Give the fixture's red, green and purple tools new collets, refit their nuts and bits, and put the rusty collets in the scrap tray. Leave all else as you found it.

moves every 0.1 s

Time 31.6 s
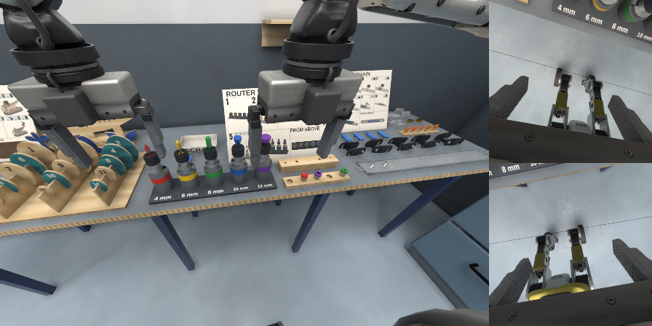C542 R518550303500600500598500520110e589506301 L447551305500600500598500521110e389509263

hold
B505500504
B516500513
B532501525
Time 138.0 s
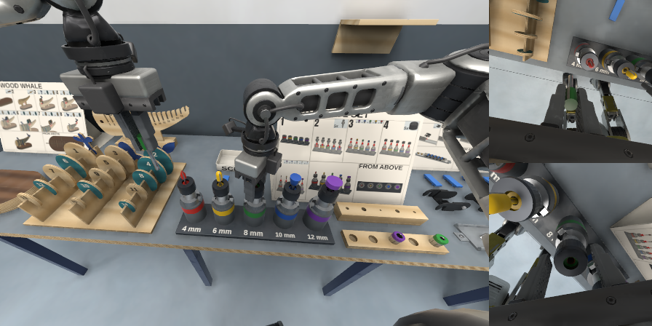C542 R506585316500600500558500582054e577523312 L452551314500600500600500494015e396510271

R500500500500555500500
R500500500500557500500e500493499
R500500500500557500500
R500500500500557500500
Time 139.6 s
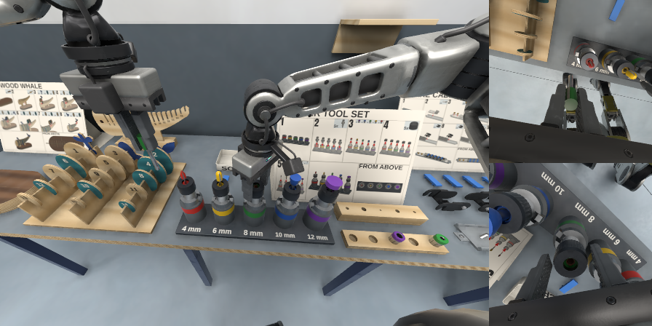C542 R506585316500600500427500432054e576514310 L452551314500600500600500494015e395510271

R500499500500557500500
R500500500499557500500
R500500500499557500500e497491498
R500500500500557500500
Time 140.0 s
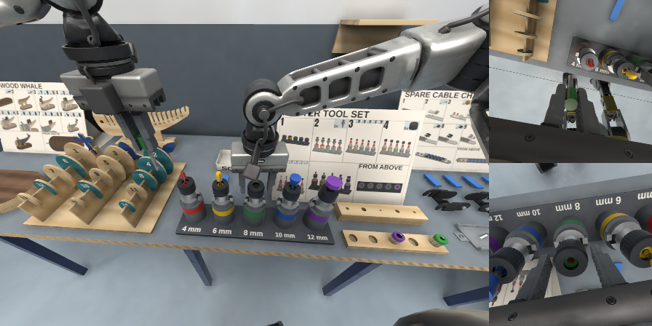C542 R506586316500600500400500509054e575511309 L452552314500600500600500494015e395510271

R500500499500557500500
R500500500500557500500e496490497
R500500500500557500500
R500499500500554500500
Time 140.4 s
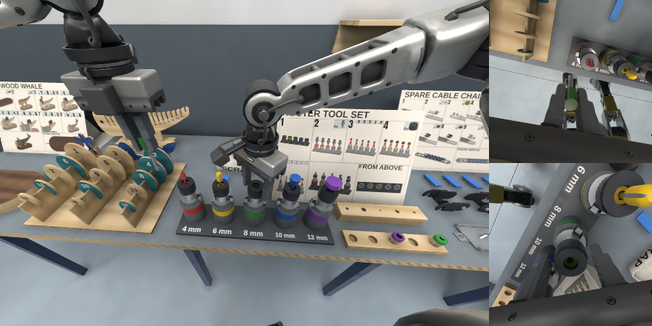C542 R506586316500600500440500580054e573506308 L452552314500600500600500494015e395510271

R500500500500542500500
R500500500500529500500
R500500500500515500500
hold
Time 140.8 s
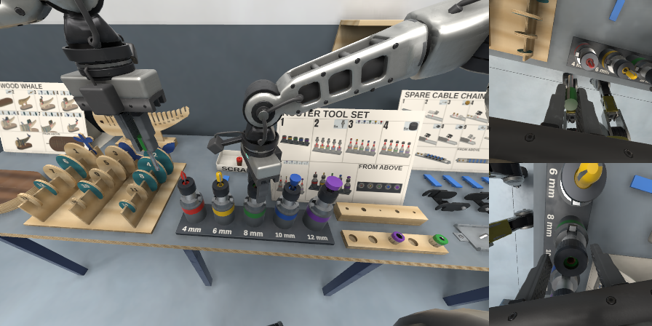C542 R506586316500600500472500596054e573504308 L452552314500600500600500494015e395510271

hold
R500500500500500500460
R500500500500500500460
R500500499500500500460
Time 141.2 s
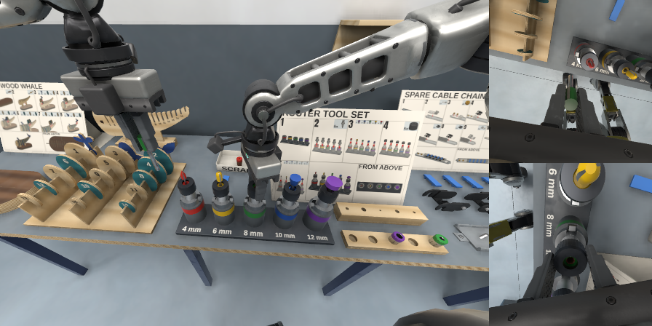C542 R506586316500600500472500596041e572504307 L452552314500600500600500494015e395510271

hold
R500500500500496500500
R500500500500477500500e501502500
R500500500500456500500
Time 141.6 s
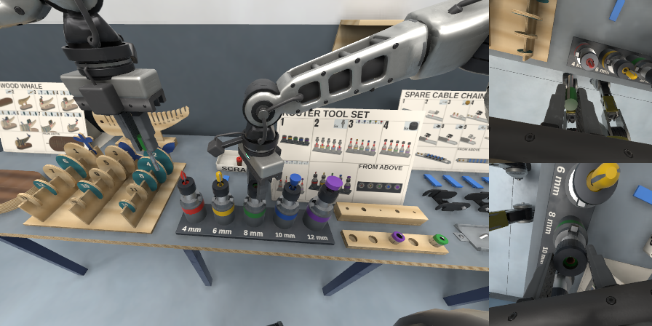C542 R506585316500600500451500587041e573504308 L452552314500600500600500494015e395510271

R500500500500446500500
R500500499500445500500
R500500499500444500500
R500500499500444500500e503506502
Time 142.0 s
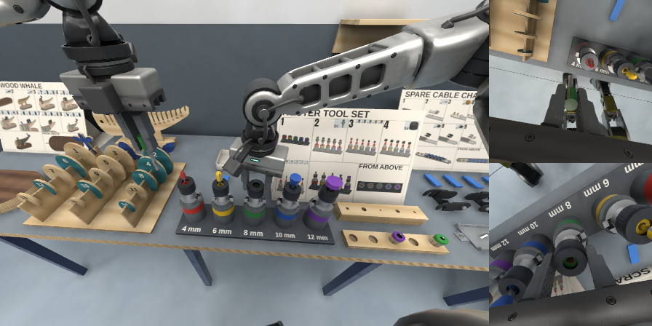C542 R506585316500600500403500524041e574509309 L452551314500600500600500494015e395510271

R500500499500444500500
R500500499500444500500
R500500500500444500500
R500500500500444500500
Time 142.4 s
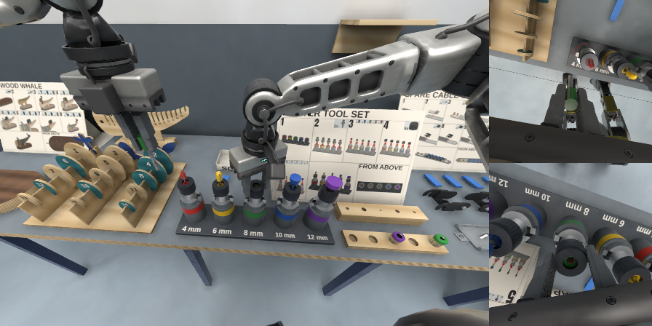C542 R506585316500600500416500446041e575512310 L452552314500600500600500494015e395510271

R500500499500444500500e502505501
R500500499500445500500
R500500499500444500500
R501500500500444500500
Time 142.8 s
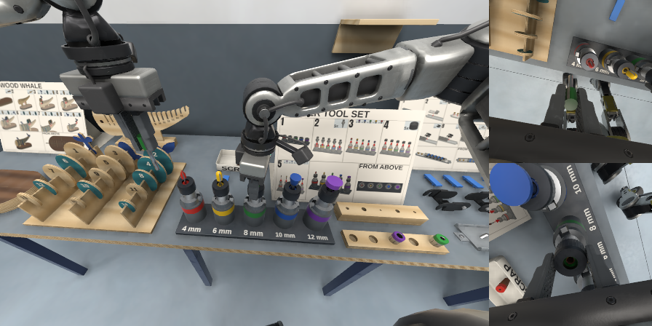C542 R506585316500600500482500402041e576515311 L452551314500600500600500494015e395510271

R500500500500444500500e503504501
R500500500500444500500
R500500500500444500500
R500500500500444500500
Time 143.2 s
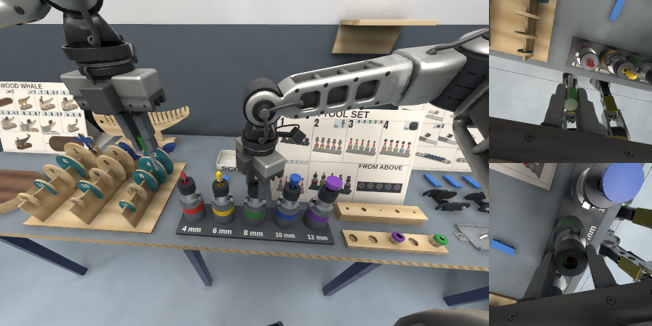C542 R506585316500600500551500414041e577518311 L452552314500600500600500494015e396510271

R500500500500444500500e502505501
R500500500500445501500
R500500500500445500500
R500500500500444500500e501505501
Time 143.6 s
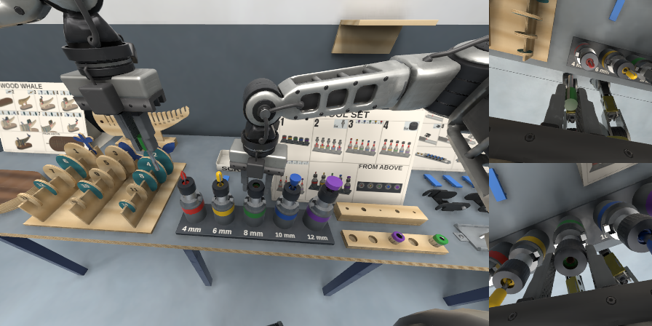C542 R506585316500600500599499489041e577521312 L452552314500600500600500494015e395510271

R500500500500444500500
R500500500500444500500
R500500500500444500500e502502500
R500500500500444500500
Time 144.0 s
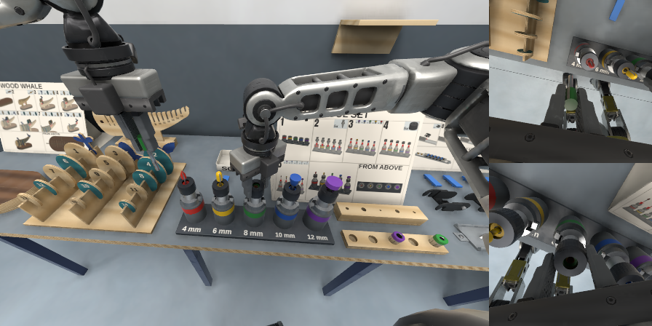C542 R506585316500600500576500565041e577522312 L452552314500600500600500494015e395510271

R500500500500444500500
R500500500500448500500
R500500500500467500500
R500500500500487500500
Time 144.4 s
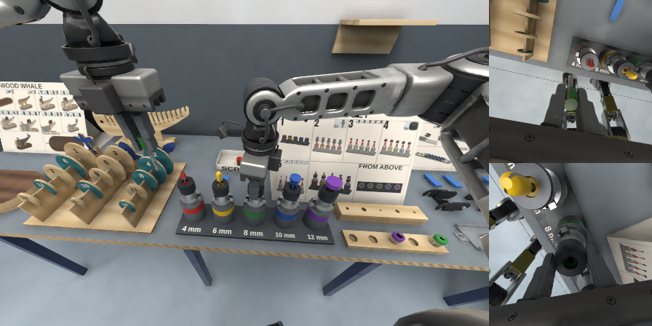C542 R506585316500600500526500597041e578525313 L452552314500600500600500494015e395510271

hold
hold
R500500500500501500513
hold
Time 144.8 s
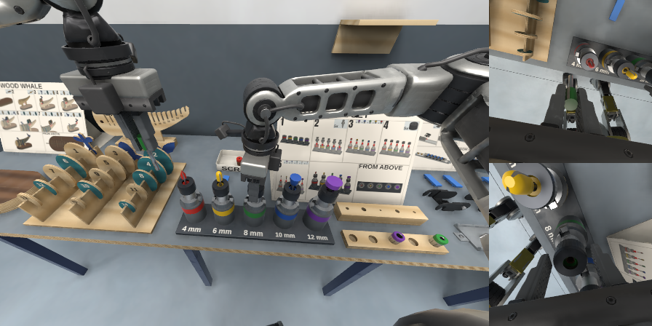C542 R506585316500600500526500597054e578525313 L452552314500600500600500494015e395510271

hold
hold
R500500500500503500500
R500500500500523500500e501495499
R500500500500544500500
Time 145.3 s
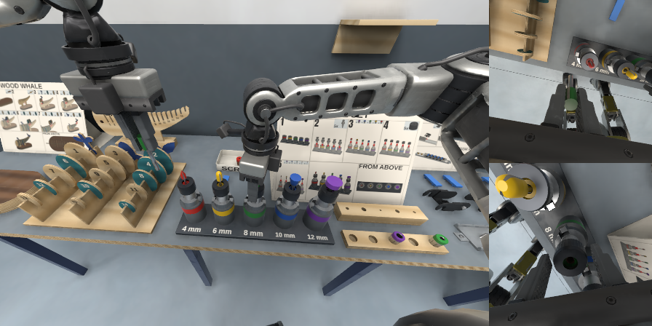C542 R506585316500600500539500592054e578524312 L452552314500600500600500494015e395510271

R500500499500555500500
R500500499500557500500
R500500500500557501500e499495499
R500500500500557501500
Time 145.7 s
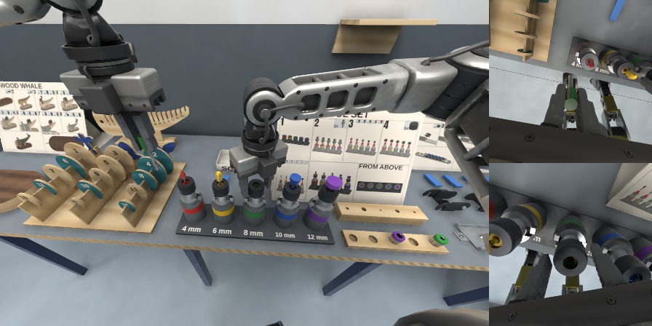C542 R506585316500600500590500545054e577522312 L452551314500600500600500494015e395510271

R500500500500557500500
R500500500499557500500e498494499
R500500500500557500500
R500499500500557500500
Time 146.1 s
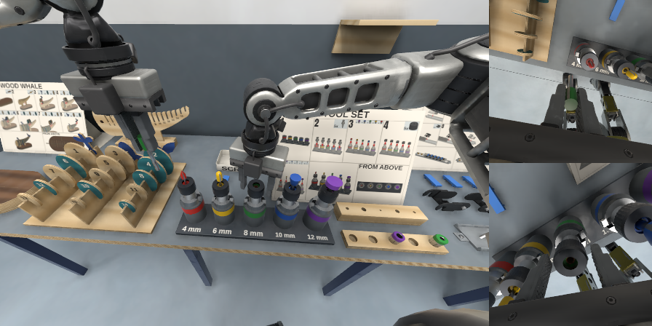C542 R506585316500600500593500463054e577520312 L452552314500600500600500494015e395510271

R500500500500557500500e500494499
R500500500500557501500
R500500500500556501500e498493498
R500500500500557500500
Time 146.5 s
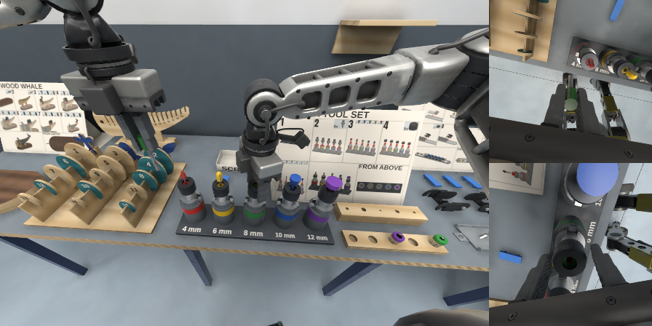C542 R506585316500600500535500406054e577517311 L452552314500600500600500494015e395510271

R500500500500557500500
R500500500500557500500e498492498
R500500500500557500500
R500500500500557500500
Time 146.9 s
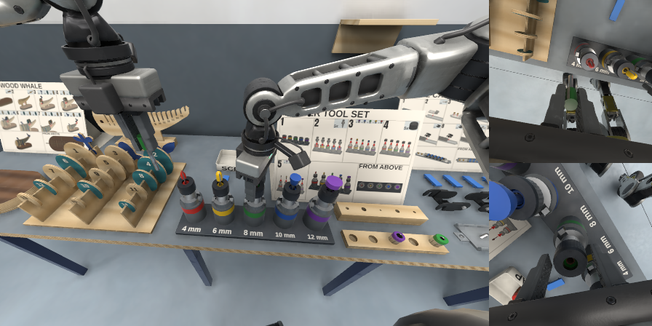C542 R506585316500600500454500411054e576514310 L452551314500600500600500494015e395510271

R500500500500557501500
R500500500500557500500e498491498
R500500500500557500500
R499500500500556500500
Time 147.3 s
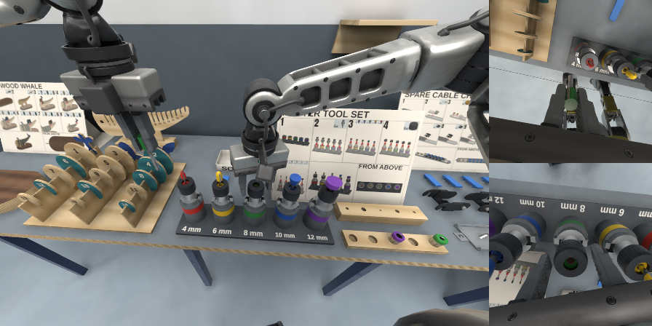C542 R506585316500600500401500485054e575511310 L452552314500600500600500494015e395510271

R500500500500556500500e497490497
R500500500500557500500
R500499500500557500500
R500500500500556500500e497489496
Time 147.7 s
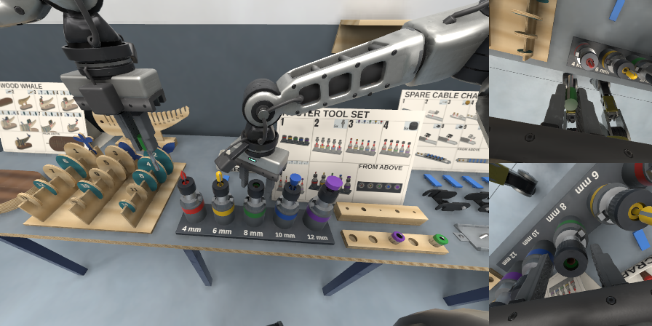C542 R506585316501600500423500563054e574507309 L452552314500600500600500494015e395510271

R500500500500550501500
R500500500500541500500
R501500500499524500500
R500500500
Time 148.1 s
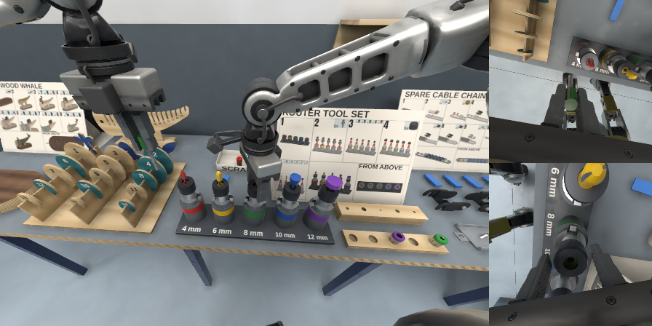C542 R506585316500600500468500595054e572504307 L452551314500600500600500494015e395510271

R500500500500501500500
R500500500500500500460
R500500500500500500460
R500500500500500500460
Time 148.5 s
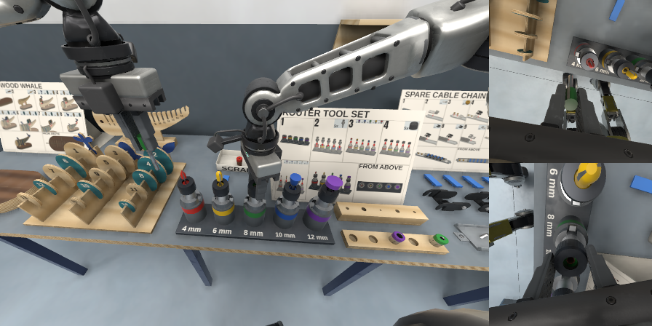C542 R506585316500600500472500596042e573504307 L452551314500600500600500494015e396510271

R500500500500500500490
R500500500500496500490
R500500500501477500490
R500500500501457500500
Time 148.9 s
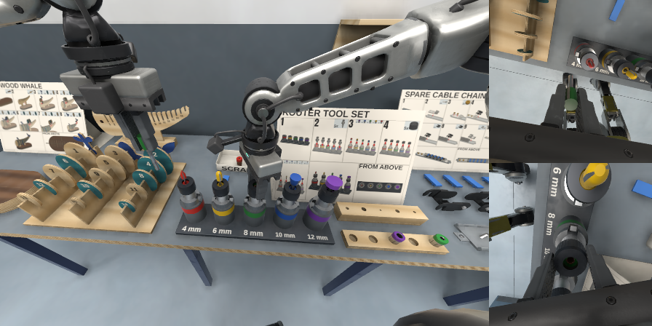C542 R506585316500600499466501594041e573505308 L452551314500600500600500494015e396510271

R500500500500446500500e504507503
R500500500500444500500
R500500500501444500500
R500500500501445500500
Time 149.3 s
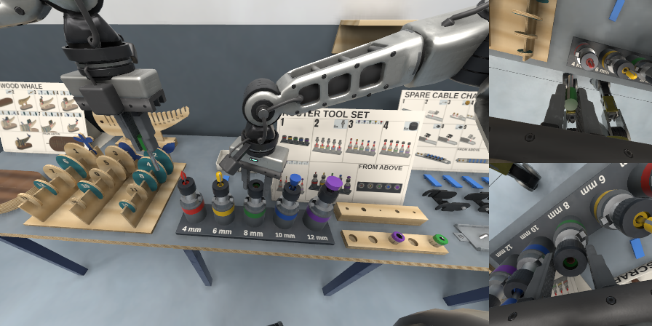C542 R506585316501600500406501534041e574509309 L452552314500600500600500494015e395510271

R500500500500444500500
R500500500500444500500e503508502
R500500499500444500500
R500500499500444500500
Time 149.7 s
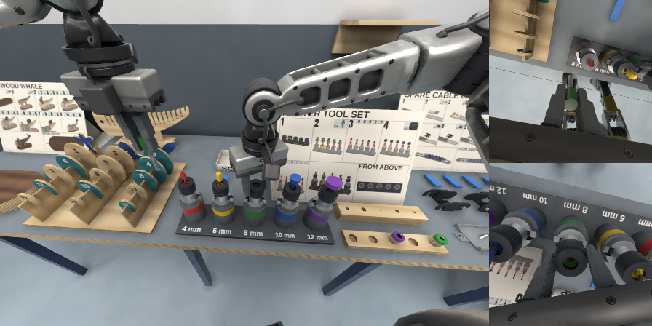C542 R506585316501600500411501454041e575513310 L452552314500600500600500494015e395510271

R500500499500444500500e503506501
R500500500500444500500
R500500500500444500500
R500500500500445500500e502507502
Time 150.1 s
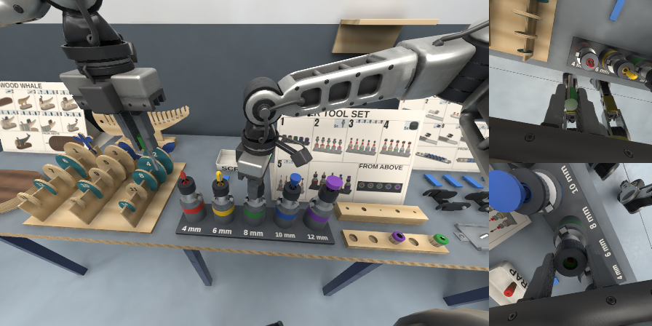C542 R506585316500600500463500407041e576516311 L452551314500600500600500494015e396510271

R500500500500445500500
R500500499500444500500
R500500500500444500500e500505501
R500500500500444500500
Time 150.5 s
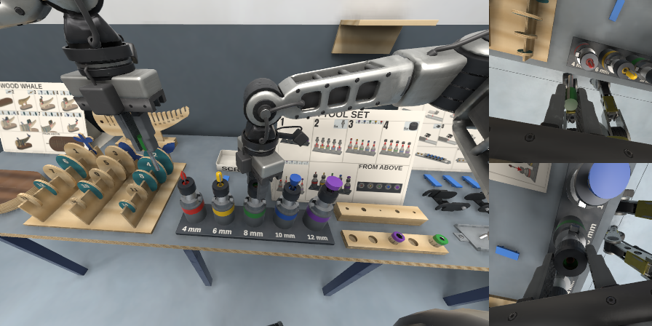C542 R506585316500600500543500409041e577519311 L452552314500600500600500494015e395510271

R500500500500444500500
R500500500500444500500e500505501
R500500500500444500500
R500500500500444500500
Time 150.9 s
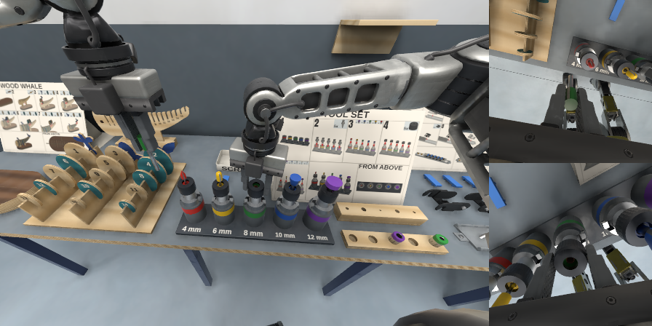C542 R506585316500600500598500479041e577521312 L452552314500600500600500494015e395510271

R500500500500444500500e500505501
R500500500500444500500
R500500500501444500500
R500500500501444500500e501501500
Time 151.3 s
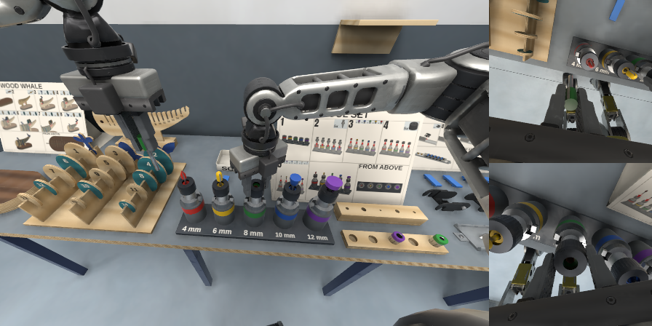C542 R506585316500600500582500558041e578523312 L452552314500600500600500494015e395510271

R500500500500444500500
R500500500500448500500
R500500500500467500500
hold
